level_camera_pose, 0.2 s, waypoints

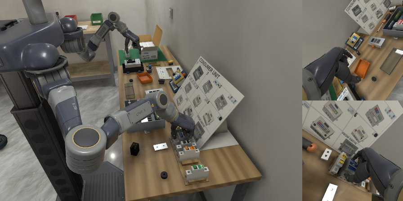R 116 585 592, 1 100 0, 99 -1 16, 37, tips 15 11 124, 15 82 126, 6 44 74, -10 40 66, -21 40 59. L -129 430 1211, 0 100 0, -97 0 26, 49, tips 15 -3 124, 15 -91 126, 6 -44 74, -10 -40 66, -21 -39 60. Base. Camera 656, -2 56 83, 100 4 0
R529646398501600500599499516037t500500500i500500500m500500500r500500500l500500500 L468607553500600500403500526049t500500500i500500500m500500500r500500500l500500500 B500500500

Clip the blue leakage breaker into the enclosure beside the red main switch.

R529647398500600500599500516030t500505500i500495500 L468607553500600500403500526048l500499500
